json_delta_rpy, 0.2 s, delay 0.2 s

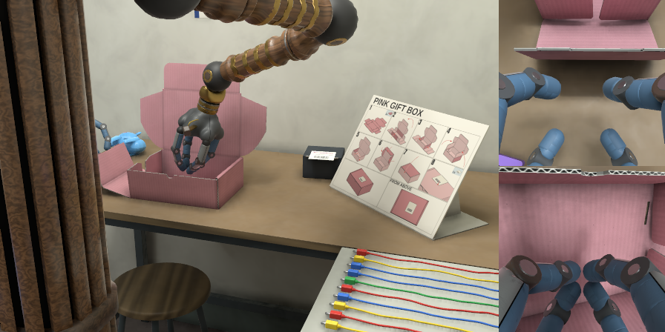R 629 15 83, -2 34 -94, 69 68 23, 12, tips 0 -16 179, 16 0 179, 0 16 179, -15 0 179. L 647 350 78, 2 -69 -73, -69 -53 48, 65, tips 0 42 179, 43 0 179, 0 -42 179, -43 0 179. Base. Camera -822 -729 626, 89 34 -32, 35 -94 -1

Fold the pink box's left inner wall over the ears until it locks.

{"right": {"position": {"x": -0.1, "y": -0.5, "z": -0.7}}}
